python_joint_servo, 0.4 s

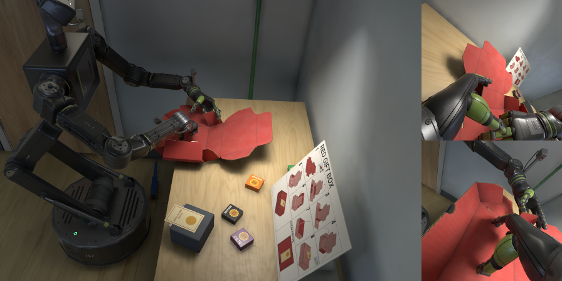R joints 69 31 -84 86 94 -51 -37, 488 -33 795, 1 3 -100, 13 99 3, 96, tips 15 -11 122, 24 106 124, 6 107 125, -10 40 66, -21 39 60. L joints 28 23 -25 80 97 -42 27, 569 54 875, -6 -99 -10, -99 5 15, 96, tips 15 12 123, 24 -106 124, 7 -106 125, -10 -40 66, -22 -39 59. Torso joints 367. Base. Camera 641 -1244 1888, -2 74 -67, 100 5 2
right.servo_j([1.197, 0.549, -1.458, 1.495, 1.649, -0.887, -0.652])
right.gripper.move(0.096)
right.move_thumb(0.015, -0.011, 0.122)
right.move_index(0.024, 0.106, 0.124)
right.move_middle(0.006, 0.107, 0.125)
right.move_ring(-0.010, 0.040, 0.066)
right.move_little(-0.021, 0.039, 0.060)
left.servo_j([0.488, 0.402, -0.433, 1.393, 1.696, -0.728, 0.467])
left.gripper.move(0.096)
left.move_thumb(0.015, 0.012, 0.123)
left.move_index(0.024, -0.106, 0.124)
left.move_middle(0.007, -0.106, 0.125)
left.move_ring(-0.010, -0.040, 0.066)
left.move_little(-0.022, -0.039, 0.059)
torso.move(0.367)
base.move(0.000, 0.000, 0.000)

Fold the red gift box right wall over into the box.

right.servo_j([1.188, 0.534, -1.477, 1.470, 1.637, -0.895, -0.649])
right.gripper.move(0.087)
right.move_thumb(0.016, -0.008, 0.122)
right.move_middle(0.005, 0.104, 0.127)
right.move_little(-0.021, 0.039, 0.059)
left.servo_j([0.387, 0.496, -0.449, 1.598, 1.658, -0.665, 0.585])
left.move_ring(-0.010, -0.040, 0.065)
left.move_little(-0.021, -0.039, 0.058)
